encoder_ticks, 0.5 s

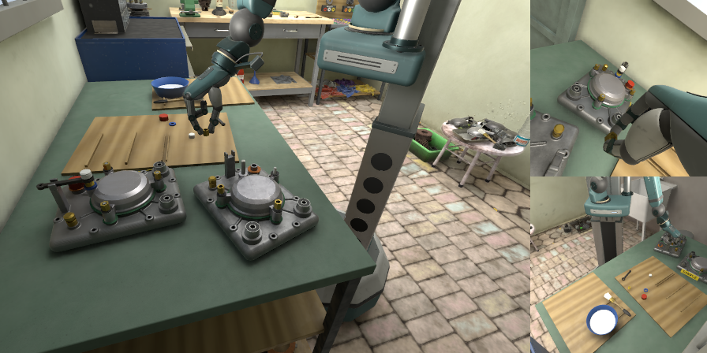R joints -64 41 118 -17 16, 272 492 945, -13 11 -99, 62 78 0, 1, tips 15 36 124, 16 59 125, 7 45 62. Torso joints 747. Base. Camera -133 946 1251, 38 -71 -59, -86 -50 6
1318,2509,3392,1854,2228,1,15,36,124,16,59,125,7,45,62,747,0,0,2048

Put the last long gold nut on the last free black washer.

1177,2456,3532,1773,2226,0,18,48,120,18,48,121,7,45,62,747,0,0,2048
